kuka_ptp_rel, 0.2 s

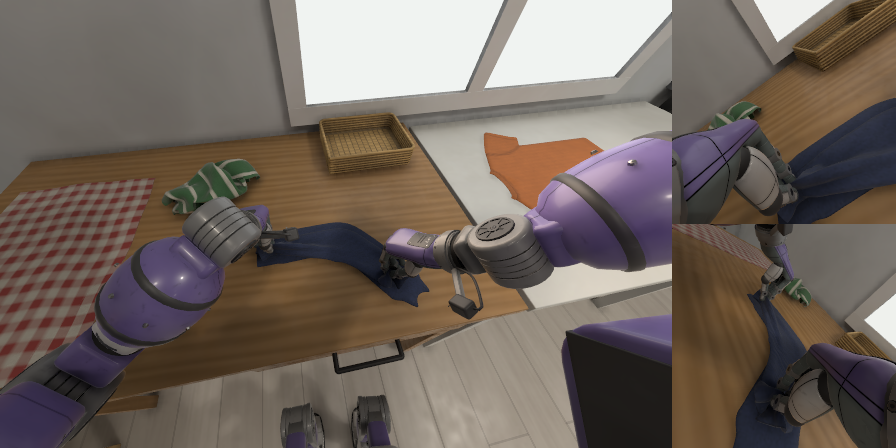R joints -31 128 17 142 4 -34 94, 354 -151 825, 0 0 -100, 76 65 0, 0, tips 23 46 121, 24 59 126, 6 41 121, -12 47 121. L joints 52 31 -42 129 10 -100 57, 452 117 826, 0 0 -100, -99 -13 0, 0, tips 15 -29 124, 21 -44 124, 3 -43 123, -12 -47 122. Torso joints 390. Base. Head -6 54. Camera 172 -8 1260, 59 -6 -81, -10 -99 0

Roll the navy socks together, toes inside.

R: PTP_REL {A1 -0.55, A2 0.00, A3 0.25, A4 -0.27, A5 -0.25, A6 -0.06, A7 0.05}
L: PTP_REL {A1 -0.14, A2 0.11, A3 0.03, A4 0.04, A5 -0.01, A6 0.12, A7 0.02}
